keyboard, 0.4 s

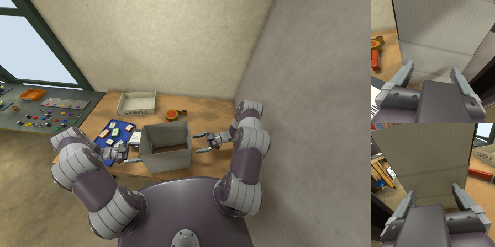R 65 710 372, -97 22 -14, -15 0 99, 94. L -270 713 321, 97 21 15, 15 0 -99, 94. Base. Camera 860, 0 80 60, 100 0 0

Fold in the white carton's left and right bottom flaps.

R> a15 r65 w36 i2 l2 L> d10 r62 s36 k3 q1 j6
